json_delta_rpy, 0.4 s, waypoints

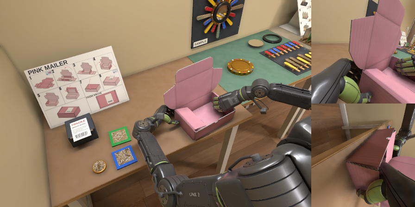R 536 -99 22, 73 -4 -69, -10 98 -17, 5, tips 16 35 125, 21 56 126, 4 54 125, -13 52 122, -27 56 109. L 559 130 39, -14 -78 -60, -92 33 -21, 40, tips 13 -19 124, 21 -77 125, 4 -72 125, -13 -71 122, -27 -73 109. Base. Camera -31 450 786, 67 -25 -70, -42 -90 -8

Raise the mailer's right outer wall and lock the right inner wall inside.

{"right": {"position": {"x": 0.2, "y": -0.6, "z": -6.8}, "rotation": {"roll": -0.5, "pitch": 0.3, "yaw": -0.3}, "grip": 0.00, "thumb": {"thumb_x": 1.9, "thumb_y": 10.7, "thumb_z": -3.0}, "index": {"index_x": -0.2, "index_y": -4.4, "index_z": -1.2}, "middle": {"middle_x": 0.2, "middle_y": -1.8, "middle_z": -0.6}, "ring": {"ring_x": 0.3, "ring_y": -1.2, "ring_z": -1.0}, "little": {"little_x": 0.0, "little_y": -0.1, "little_z": 0.0}}, "left": {"position": {"x": -1.3, "y": -3.2, "z": -2.6}, "rotation": {"roll": -0.1, "pitch": 0.1, "yaw": 0.0}, "grip": 0.19, "thumb": {"thumb_x": 2.6, "thumb_y": -17.9, "thumb_z": -3.6}, "index": {"index_x": 0.2, "index_y": 13.4, "index_z": -1.6}, "middle": {"middle_x": 0.0, "middle_y": 5.7, "middle_z": -0.7}, "ring": {"ring_x": 0.0, "ring_y": 4.3, "ring_z": 0.0}, "little": {"little_x": 0.0, "little_y": 4.0, "little_z": 0.0}}}
